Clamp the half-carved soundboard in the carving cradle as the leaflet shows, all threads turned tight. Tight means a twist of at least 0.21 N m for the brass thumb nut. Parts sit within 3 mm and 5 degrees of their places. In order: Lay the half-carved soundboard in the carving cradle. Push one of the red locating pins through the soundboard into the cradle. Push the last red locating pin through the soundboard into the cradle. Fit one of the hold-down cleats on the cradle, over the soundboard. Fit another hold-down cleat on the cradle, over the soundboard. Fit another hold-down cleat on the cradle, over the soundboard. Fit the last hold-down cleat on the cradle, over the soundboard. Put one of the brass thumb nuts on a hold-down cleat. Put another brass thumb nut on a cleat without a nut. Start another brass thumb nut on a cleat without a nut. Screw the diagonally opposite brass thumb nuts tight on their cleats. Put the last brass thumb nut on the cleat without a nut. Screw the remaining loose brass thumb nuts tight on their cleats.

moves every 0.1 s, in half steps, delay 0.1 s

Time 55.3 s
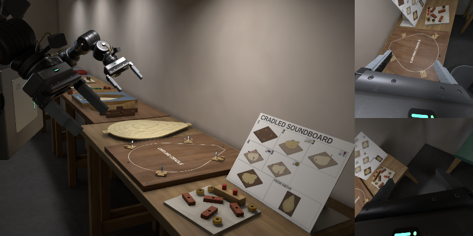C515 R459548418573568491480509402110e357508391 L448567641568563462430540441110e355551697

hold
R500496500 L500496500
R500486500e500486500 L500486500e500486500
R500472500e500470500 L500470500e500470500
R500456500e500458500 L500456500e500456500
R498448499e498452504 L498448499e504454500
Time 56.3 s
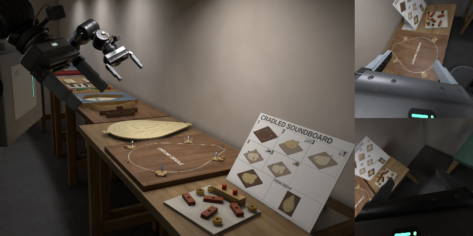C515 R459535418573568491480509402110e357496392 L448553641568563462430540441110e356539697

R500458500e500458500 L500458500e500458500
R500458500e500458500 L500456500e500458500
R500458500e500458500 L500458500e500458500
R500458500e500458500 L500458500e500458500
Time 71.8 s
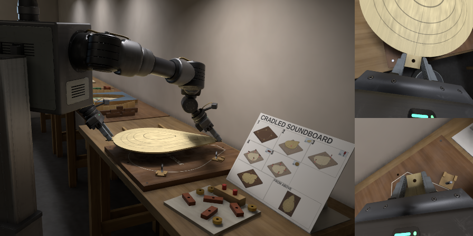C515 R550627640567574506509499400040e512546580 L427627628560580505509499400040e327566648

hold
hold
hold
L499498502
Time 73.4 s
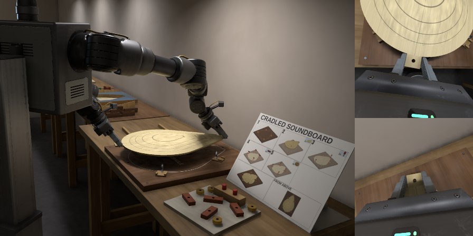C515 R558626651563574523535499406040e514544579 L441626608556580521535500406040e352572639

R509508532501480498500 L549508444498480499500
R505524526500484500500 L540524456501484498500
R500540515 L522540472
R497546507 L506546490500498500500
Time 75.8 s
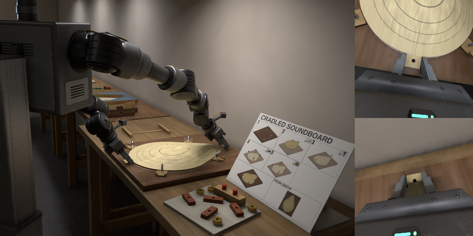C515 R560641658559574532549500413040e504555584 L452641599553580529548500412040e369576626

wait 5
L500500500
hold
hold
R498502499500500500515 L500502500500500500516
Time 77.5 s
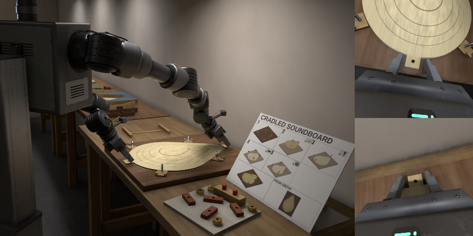C515 R560637658559574532549500413055e508552583 L452637599553580528548500412056e369576626

R472440430497490501500 L451432551500488500500e506446537
R462468409497486503500e575452406 L430456575500482500500e494406569
R456486396497484503500e568464398 L417478591501478503500e477394582
R453492392498484504500e558472396 L411488595499478502500e462392577
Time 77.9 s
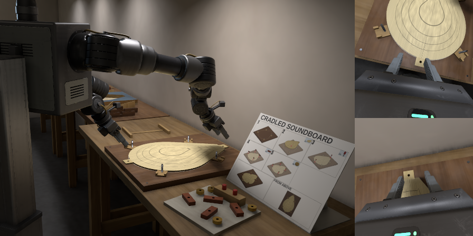C515 R555625646556575535554499416055e523540568 L443623607551580532554499416056e368568633

R453494392498484504500 L412492594499478502500e452400569
R453494388497484503500 L411490595500478500500e445400562
R454494390497482503500 L416490593500480500500e433418553
R454496390498482504500 L418490596499480502500
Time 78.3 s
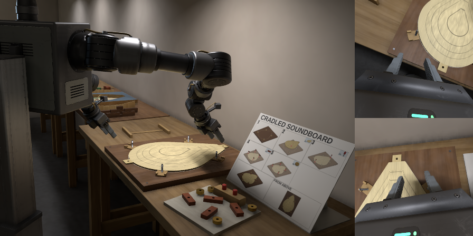C515 R546623625551576540563499422055e533535547 L426621626546580539566499425056e359548647

R453496392498482504500 L418490596499480502500
R453494394497484503500 L416490593500480500500
R457494400497486503500 L411490591502480501500
R461494411498486504500 L406492587502482501500
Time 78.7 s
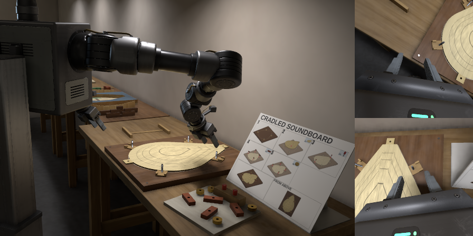C515 R537622604544578545572500430055e537533526 L410619645540580545576499435056e341540655

R470496430498488504500 L405492580500482500500
R478498448499492502500 L401492574500482500500
R487498473 L398492570499482502500
R496500490500498500500 L392494568501482503500
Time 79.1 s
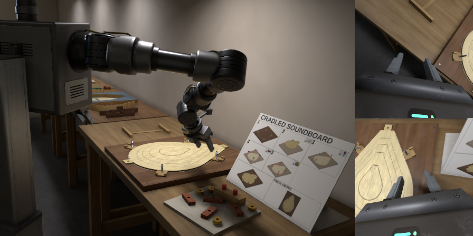C515 R530621588539579548577500436055e537531508 L388617663532580551584500446056e311537657

R500500500 L393492562502482501500
L389492556500480500500
L387490549500480500500
L382490545500480500500
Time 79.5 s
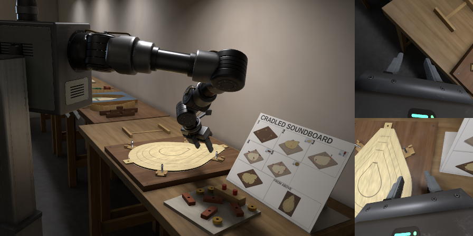C515 R530621588539579548577500437055e537531508 L369616674526580554590500456056e294536654

L381490538500480500500e394486457
L381492531500480500500e403486452
L390492526503482499500e415486448
L400492522501484498500
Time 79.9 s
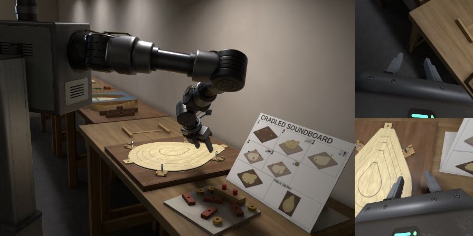C515 R530621588539579548577500437055e537531508 L346614682518580557595500469056e274533646

L420492517500486500500
L441494513500490500500
L469498507
hold
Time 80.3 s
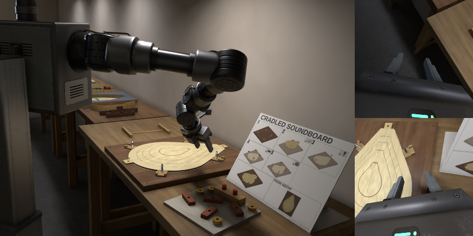C515 R530621588539579548577500437055e537531508 L329612686513580559598500478056e261531637

hold
L500500500
hold
hold
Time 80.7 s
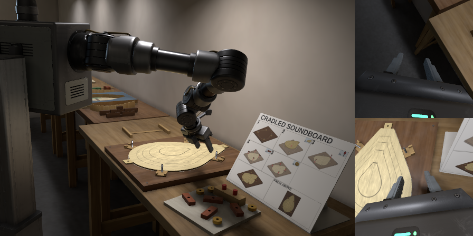C515 R530621588539579548577500437055e537531508 L327612686513580559598500479056e260531636

hold
hold
R500502500
hold
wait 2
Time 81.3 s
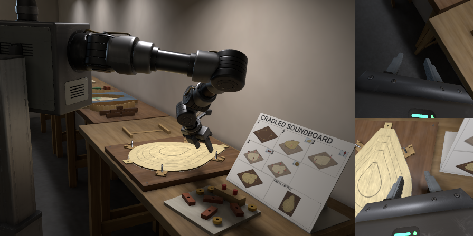C515 R530621588539579548577500437055e537532508 L327613686513580559598500479056e260531636

hold
B506500506
B517500517
B530501531
R501504513 L500506511 B540502543
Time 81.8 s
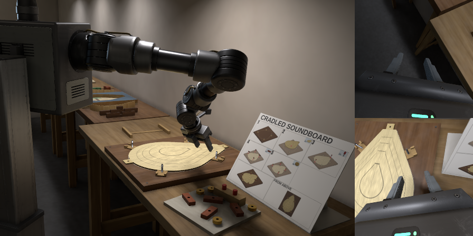C515 R529621592538578549579500438055e538532514 L325612687512580559598500481056e259531637

L497508512500498500500 B550502552
L495506507 B557503556
B562504562
B563504565
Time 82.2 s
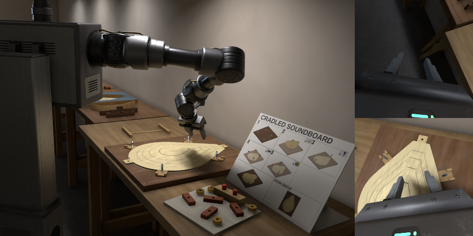C515 R523621636530579554587500451055e544532559 L307612699502579561600500496056e249531638

R498498499 B564504563
B562504561
B556503556
B549503549
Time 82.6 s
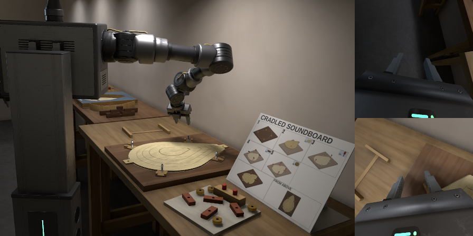C515 R506621690519579558595500469055e541532618 L281613709490580560599500516056e236531637

L500496494500500500500 B541502540
B529501528
B517501516
R506498490 L506494496
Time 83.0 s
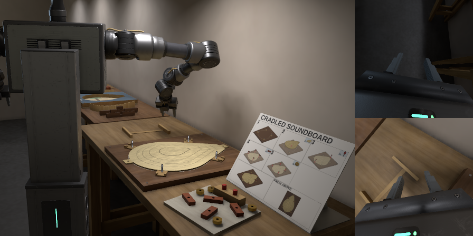C515 R488621723512579560598500481055e533532655 L263613713483580558596500528056e228531637

B500501496
B499501487
B500501480
R498500504 B500501472
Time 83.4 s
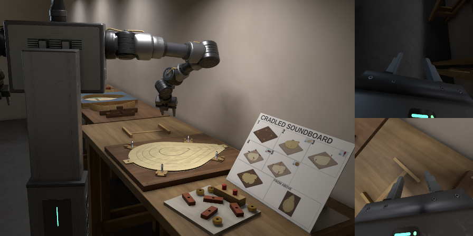C515 R490621722512579560598500480055e533532655 L265612715483580558596500528056e228531640

R500502504 L500504504 B500501465
R502500501 L501502503500502500500 B500501457
L503498499 B500501451
L503496497 B500501444
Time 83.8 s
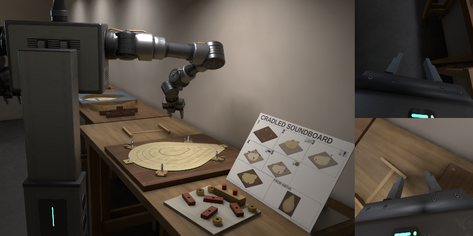C515 R502621711518579559595500470055e539532639 L278613727490580559599500517056e234531655

R501500498 L503498499 B500501439
R500500500 B500501433
B501501430
R501500498 B501501426
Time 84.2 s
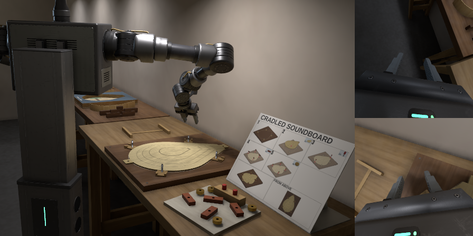C515 R522621686529579554588500453055e544531609 L304613744501580561600500498056e247531681

B500501421
L503498499 B500501420
B501501418
B501501417
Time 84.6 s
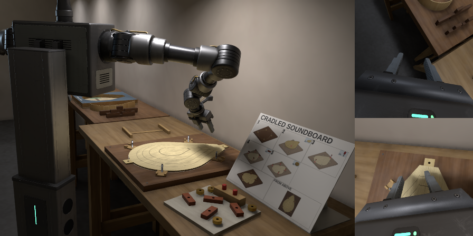C515 R539621651541579546575500434055e543531571 L341613758515580558597500475056e271531711

B501501416
B501501418
B501501419
B500501421
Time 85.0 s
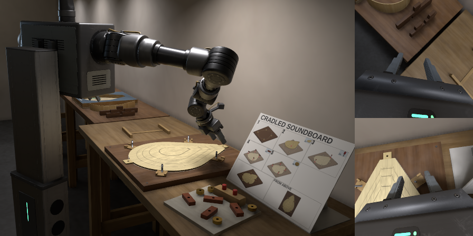C515 R548621611551579535556500417055e532531532 L383613763529580553588500452056e304531735

B501501424
B501501429
B501501432
B501501437
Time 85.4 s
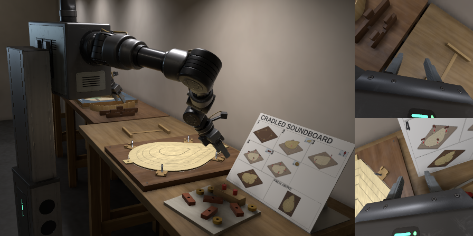C515 R547621571557579522535500406055e513531499 L422612758541580545574500433056e338531749

L497500501 B501501443
B501501448
B501501455
R499498502 L497500501 B501501462
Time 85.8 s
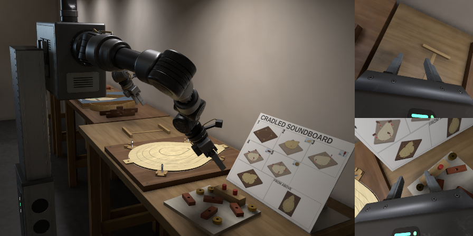C515 R540621543560579511518500402055e494531477 L450612749548580537561500421056e366531755

B501501470
L497500501 B501501477
R501500503 L497500501 B500501485
R501500503 L497500501 B500501493
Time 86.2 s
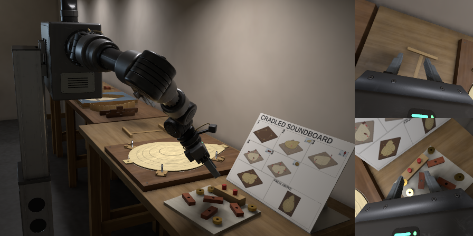C515 R535621528561579505509500400055e482531467 L464612742551580532553500415056e381531756

L497500501
hold
hold
hold
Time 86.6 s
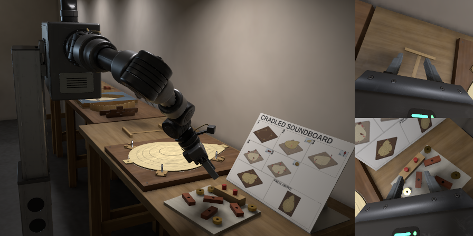C515 R534621526561579505507500400055e481532466 L466612741552580531552500415056e383531756

R500500500
hold
hold
hold
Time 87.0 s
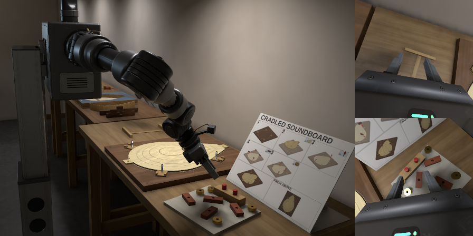C515 R534621526561579505507500400055e481532466 L466613741552580531552500415056e383531756

R518504499500500500477 B500500500
R536508495
R552518493
R558524491500498500500
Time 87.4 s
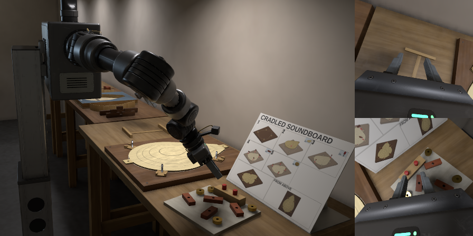C515 R538622526561579505507500400032e482532467 L466613741552580531552500415056e383531756

R551530493
R536530495
R522526498
R513518499
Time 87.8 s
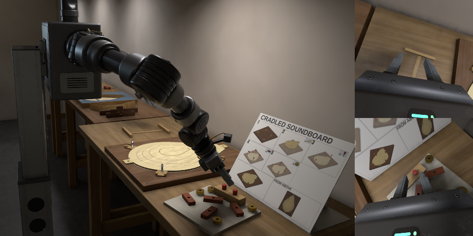C515 R548628525561579505508500400032e486534471 L466613741552580531552500415056e383531756

R505510498
hold
hold
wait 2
R511516500
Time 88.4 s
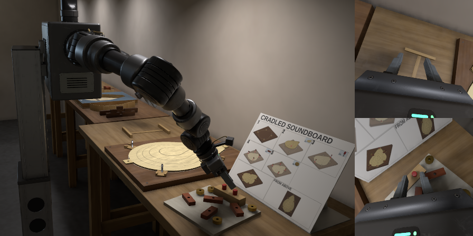C515 R549630525561579505508500400032e487535472 L466613741552580531552500415056e383531756

R522530500
R526536500
R522530500
R513518501
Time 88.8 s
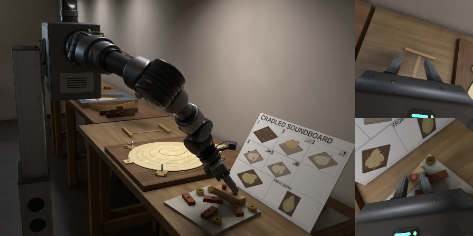C515 R552635525561579505508500400032e489538474 L466613741552580531552500415056e383531756

hold
hold
hold
hold
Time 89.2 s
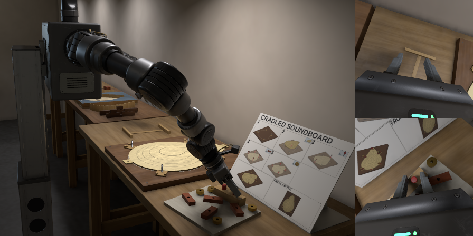C515 R554637525561579505508500400032e490539476 L466613741552580531552500415056e383531756

R500500500500500500468
hold
hold
hold
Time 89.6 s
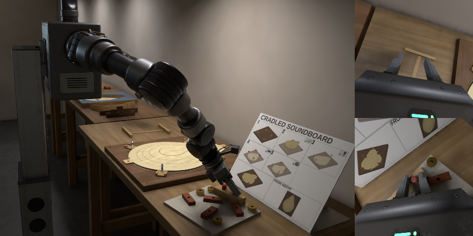C515 R554637525561579505508500400018e490539476 L466613741552580531552500415056e383531756

hold
hold
R500490500
R500472500
R499450502
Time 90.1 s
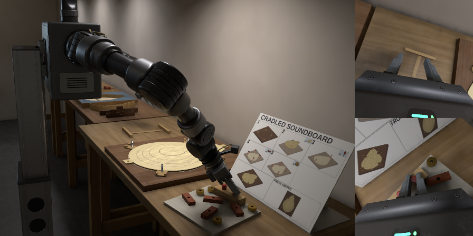C515 R554636525561579505508500400014e490539476 L466613741552580531552500415056e383531756

R498430510
R492426531499494502500e499468493
R484438565499488502500e516478513
R479462593497484501500e537492532
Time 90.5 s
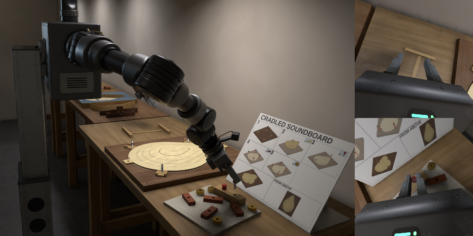C515 R553624527561579506510500400014e488534473 L466612741552580531552500415056e383531756

R475484609498480499500e548500548
R475496615500478500500e550508557
R473500614500478500500e550512564
R473500614500478500500e550514568
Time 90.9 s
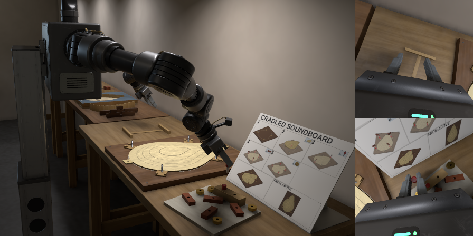C515 R548619547560579513522499403014e497533481 L466613741552580531552500415056e383532756

R473500614500478500500e550512574
R475500615502476501500e544510578
R478500616502476501500
R486500618502476501500
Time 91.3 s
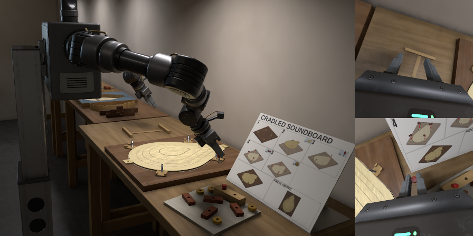C515 R543619570557579522537499407014e506535496 L466612741552580531552500415056e383531756

R493500618500476500500
R502500617499476502500
R507500615500478500500
R514498614502480501500e523502587
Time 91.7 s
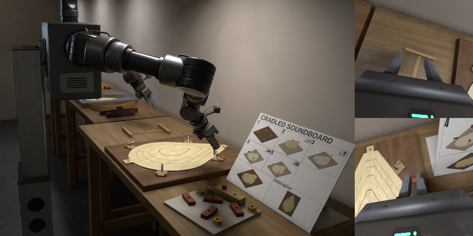C515 R542620594552579532552500415014e514538513 L466613741552580531552500415056e383531756

R518500613502480501500e519498592
R523500613500480500500e514502592
R525500614500480500500e510502593
R525500612500482500500e504506590
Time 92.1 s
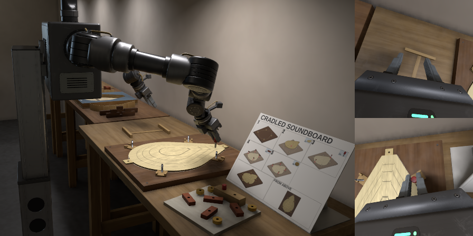C515 R545620617547579539564500423014e518538532 L466613741552580531552500415056e383532756

R528498611501482498500e499504597
R528504606501484498500
R528508600501486498500
R522522584500488500500
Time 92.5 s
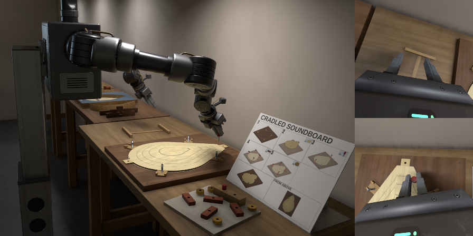C515 R551620639542579544573500431014e518539551 L466613741552580531552500415056e383532756

R516538556501492498500
R509544530501496498500
R503540508
R501524498
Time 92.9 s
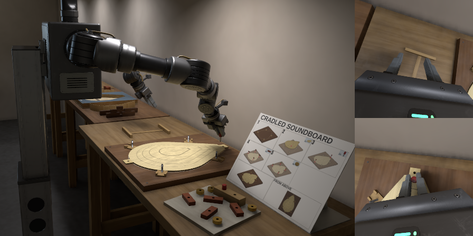C515 R554626653539579547577500436014e515544564 L466613742552580531552500415056e383532756

R500512496
hold
hold
hold
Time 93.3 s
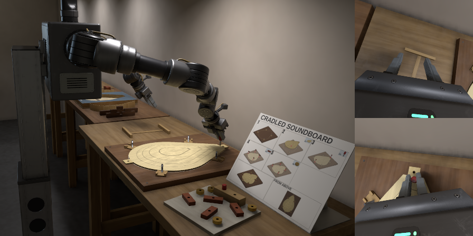C515 R555630652539579547577500436014e514547565 L466613741552580531552500415056e383532756

hold
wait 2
R506500507
R511500515
R516502524
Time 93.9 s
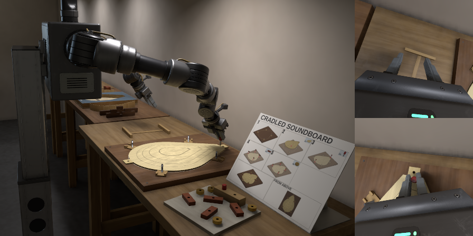C515 R555630653539579547577500436014e514547566 L466613741552580531552500415056e383532756

R519502527
R519500523
R513500516
R506506507
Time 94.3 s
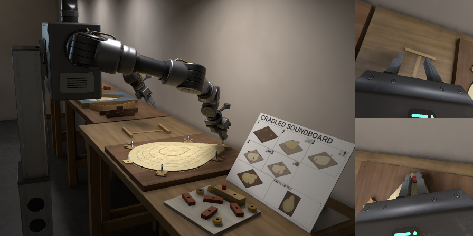C515 R559630658539579547577500436014e512547572 L466613741552580531552500415056e383532756

R501512503
R501514498
R498514499
R498516499
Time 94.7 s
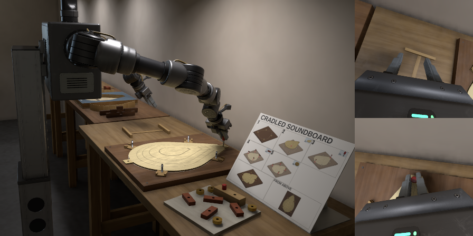C515 R559632659539579547577500436014e510549574 L466613741552580531552500415056e383532756

R500516500
R500518500
R501524498
R501530498
